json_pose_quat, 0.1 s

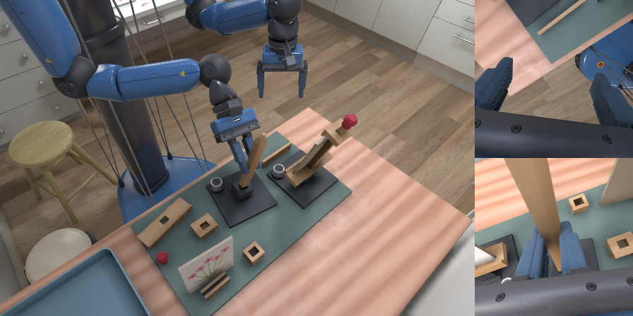R 519 -97 993, 67 -31 -68, -43 -90 0, 19. L 455 142 1020, 11 -3 -99, -86 -50 -8, 94. Base. Camera 742 -450 1542, -37 51 -78, 81 59 0
{"right": {"position": [0.519, -0.097, 0.993], "rotation": [0.087, 0.893, -0.203, 0.393], "gripper": 0.019}, "left": {"position": [0.455, 0.142, 1.020], "rotation": [0.013, -0.865, 0.498, -0.056], "gripper": 0.094}, "base": [0.000, 0.000, 0.000]}

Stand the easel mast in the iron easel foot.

{"right": {"position": [0.520, -0.097, 0.990], "rotation": [0.090, 0.894, -0.202, 0.390], "gripper": 0.000}}
